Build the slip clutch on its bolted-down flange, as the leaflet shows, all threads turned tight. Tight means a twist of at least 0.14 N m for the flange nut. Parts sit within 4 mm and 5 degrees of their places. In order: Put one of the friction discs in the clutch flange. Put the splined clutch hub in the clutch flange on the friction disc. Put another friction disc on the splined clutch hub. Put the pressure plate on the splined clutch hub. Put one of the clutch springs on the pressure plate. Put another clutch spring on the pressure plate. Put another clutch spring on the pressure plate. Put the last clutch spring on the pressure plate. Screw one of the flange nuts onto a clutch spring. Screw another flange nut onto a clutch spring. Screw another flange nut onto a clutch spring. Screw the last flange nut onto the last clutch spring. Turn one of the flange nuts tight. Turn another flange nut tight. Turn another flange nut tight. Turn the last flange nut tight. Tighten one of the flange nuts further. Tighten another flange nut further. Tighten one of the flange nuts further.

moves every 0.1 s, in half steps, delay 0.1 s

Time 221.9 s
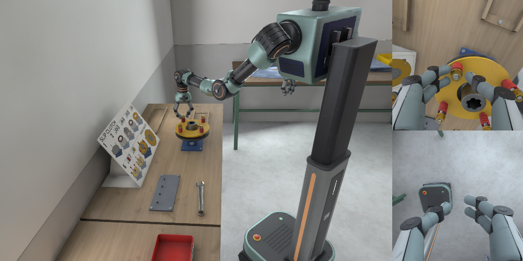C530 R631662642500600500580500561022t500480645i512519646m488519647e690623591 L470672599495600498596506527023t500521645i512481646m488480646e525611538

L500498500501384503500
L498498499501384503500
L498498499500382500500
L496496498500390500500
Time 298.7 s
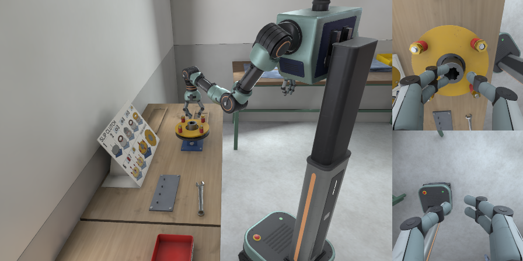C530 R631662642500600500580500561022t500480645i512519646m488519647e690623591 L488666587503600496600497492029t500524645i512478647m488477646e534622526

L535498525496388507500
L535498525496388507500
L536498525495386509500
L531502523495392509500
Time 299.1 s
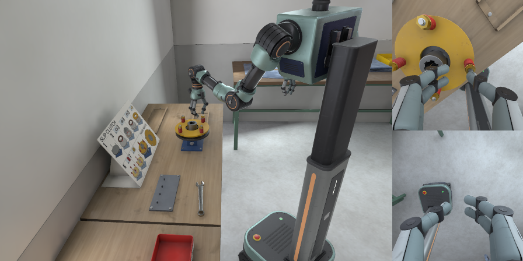C530 R631662642500600500580500561022t500480645i512519646m488519647e690623591 L495666593502600495573502569029t500524645i512478647m488477646e540622532

L523506516496406507500
L513514509499416506500
L505524503499420506500
L502526496500434504500
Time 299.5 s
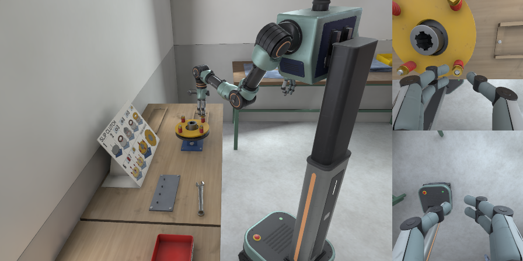C530 R632662642500600500580500561022t500480645i512519646m488519647e690623591 L499668596501600494512506599029t500524645i512478647m488477646e544621536

L499514497501466503500
L500504496
hold
hold
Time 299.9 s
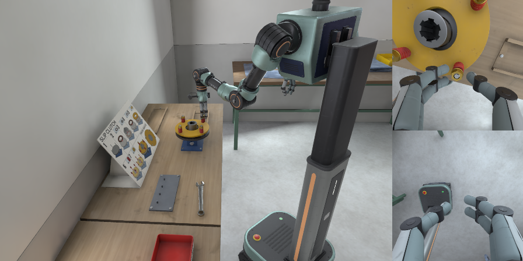C530 R631662642500600500580500561022t500480645i512519646m488519647e690623591 L499671596501600494490506599029t500524645i512478647m488477646e545621535

L499498497500498500500t500495500i500506500m500505500
L496498498
L496498498500500500500t500495500
L499498497500502500500t500495500i500506500m500505500
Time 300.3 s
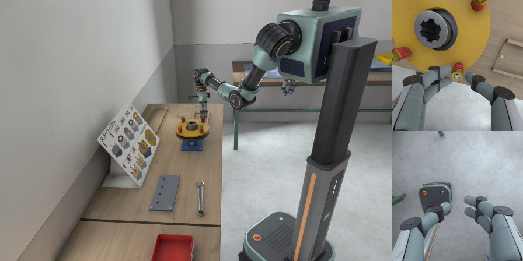C530 R632662642500600500580500561022t500480645i512519646m488519647e690623591 L499671596501600493489507599021t500520645i512482647m488481646e544621535

Lt500495500i500506500m500505500
Lt500495500i500506500m500505500
Lt500501500i500506500m500505500
Lt500501500i500506500m500505500
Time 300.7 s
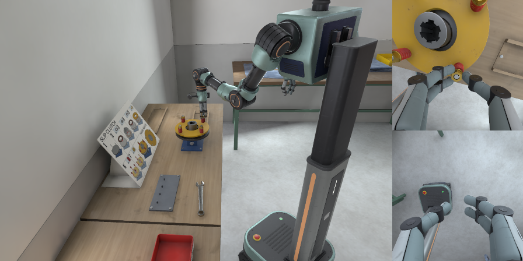C530 R631662642500600500580500561022t500480645i512519646m488519647e690623591 L499671596501600493490507599012t500516646i512488647m488486647e544621535

Lt500496498i500504498m500502499
Lt500491497i500504497m500502498
Li500504498m500502499
Lt500493498
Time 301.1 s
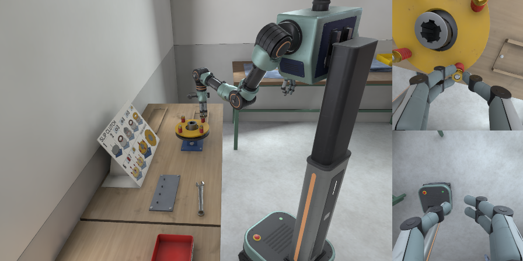C530 R631662642500600500580500561022t500480645i512519646m488519647e690623591 L499671596501600493490507599009t500515645i512490646m488488646e544621535

L502498496500502500500m500504499
L502498496500510500500t500493498i500506498m500505498
L502498496501520498500m500506498
L502500496501540498500t500491497i500507497
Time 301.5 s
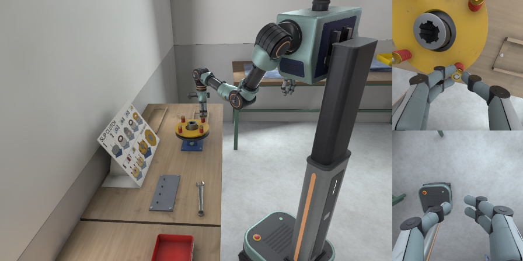C530 R631662642500600500580500561022t500480645i512519646m488519647e690623591 L499671596500600493494507600008t500514645i512490647m488488646e545621535

L504500497500562500500t500490496i500507497m500506497
L505500496500586500500m500507497
L505500496501604498500t500489495i500507497
L505500496501612498500t500488495i500508497
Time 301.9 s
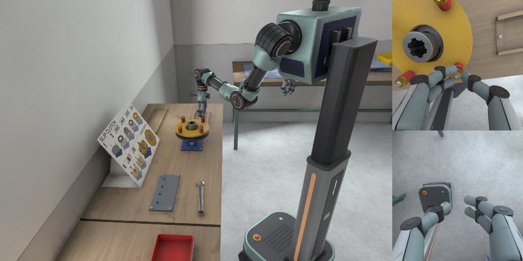C530 R631662642500600500580500561022t500480645i512519646m488519647e690623591 L499671596497600494544507589007t500513645i512491646m488489646e546622535

L505500494501612498500i500509497m500508497
L504500493501616498500t500487495i500510496m500509497
L504500493499614497500t500487494i500511495m500510496
L502500492499614497500t500486494i500512495
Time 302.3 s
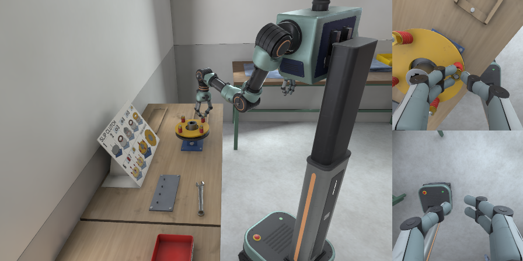C530 R631662642500600500580500561022t500480645i512519646m488519647e690623591 L499671596494600498596506528006t500513645i512490646m488488646e549624533

L502500492501612498500t500485493m500511495
L502500492501614498500
L499500493499616497500t500484492i500514494m500512495
L499500493499618497500
